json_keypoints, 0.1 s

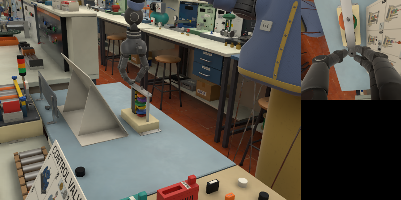R 662 -291 186, -1 0 -100, 98 -19 -1, 17, tips 0 -20 176, 15 19 179, -15 19 178. Base. Camera 1208 801 567, -47 -80 -37, -87 49 3
{"arm": {"points": [663.0, -290.7, 305.7, 644.3, -287.3, 185.8, 680.3, -294.3, 185.6], "thumb": [0.0, -20.2, 176.4], "index": [15.2, 18.8, 178.9], "middle": [-15.2, 19.2, 178.5]}, "base": [0.0, 0.0, 0.000]}

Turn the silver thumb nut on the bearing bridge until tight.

{"arm": {"points": [663.0, -291.4, 307.3, 639.3, -292.1, 187.5, 685.2, -291.3, 187.2], "thumb": [0.0, -26.2, 176.4], "index": [15.2, 25.8, 178.9], "middle": [-15.2, 25.2, 178.5]}, "base": [0.0, 0.1, 0.000]}
